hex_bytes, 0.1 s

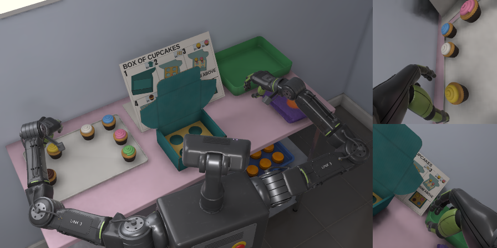R 241 1214 1282, -27 91 33, -57 -42 71, 22, tips 15 28 125, 24 65 125, 6 65 126, -10 40 66, -21 39 59. L -536 1322 1138, -34 92 19, -42 3 -91, 86, tips 15 4 124, 23 -97 125, 7 -97 126, -10 -41 66, -21 -39 59. Base. Camera 1422, -1 74 68, 100 1 0

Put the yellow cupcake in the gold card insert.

7FD7FC7FD800800800C4680080080080080080080080080080080080080080080085E80F8BD8008008002997FF7C18008018567FF80182D800800800800800800800800800800
